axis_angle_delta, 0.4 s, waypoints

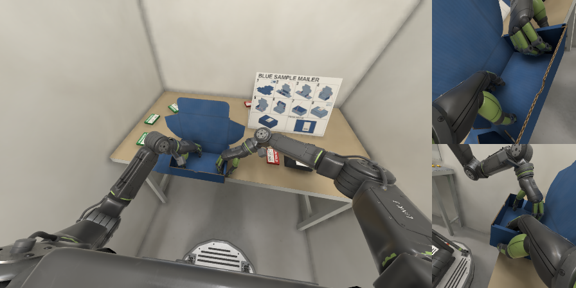R 414 7 32, -44 19 -88, 7 98 17, 9, tips 15 37 125, 21 61 123, 4 62 123, -12 60 121, -27 71 109. L 467 168 27, 0 0 -100, -79 61 0, 79, tips 15 -3 124, 21 -92 125, 4 -103 126, -13 -93 122, -27 -94 107. Base. Head 7 49. Camera 94 10 584, 66 8 -75, 12 -99 0

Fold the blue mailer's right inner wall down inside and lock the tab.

right position: 0.1 -0.4 0.2; rotation: -0.78 -0.09 -0.62 3.0; gripper: 6.7; thumb: -0.1 -3.5 0.0; index: 0.0 3.1 0.3; middle: 0.0 2.9 0.2; ring: 0.0 2.9 0.1; little: -0.1 2.9 -0.4
left position: -0.6 1.8 8.4; rotation: -0.35 -0.42 0.84 2.8; gripper: 7.7; thumb: 0.0 0.2 0.0; index: 0.0 0.0 0.0; middle: 0.0 1.0 0.0; ring: 0.0 0.0 0.0; little: 0.0 0.0 0.0
base: 0.0 0.0 0.0
